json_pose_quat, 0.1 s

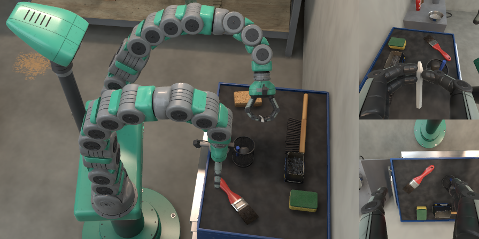R 454 -279 1185, 0 0 -100, 14 99 0, 126, tips 0 -75 146, 12 74 147, -12 74 147. L 623 -87 1151, -1 -73 -68, -100 5 -4, 6, tips 0 13 129, 12 -10 131, -12 -10 131. Camera 387 -1143 2661, -3 58 -81, 100 -2 -5
{"right": {"position": [0.454, -0.279, 1.185], "rotation": [0.000, -0.070, -0.998, -0.001], "gripper": 0.126, "thumb": [0.000, -0.075, 0.146], "index": [0.012, 0.074, 0.147], "middle": [-0.012, 0.074, 0.147]}, "left": {"position": [0.623, -0.087, 1.151], "rotation": [0.276, 0.627, -0.670, 0.286], "gripper": 0.006, "thumb": [0.000, 0.013, 0.129], "index": [0.012, -0.010, 0.131], "middle": [-0.012, -0.010, 0.131]}}

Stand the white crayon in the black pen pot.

{"right": {"rotation": [0.000, -0.070, -0.998, 0.000]}, "left": {"position": [0.606, -0.115, 1.173], "rotation": [0.363, 0.599, -0.622, 0.351], "gripper": 0.000, "thumb": [0.000, 0.002, 0.123], "index": [0.012, -0.002, 0.126], "middle": [-0.012, 0.000, 0.125]}}
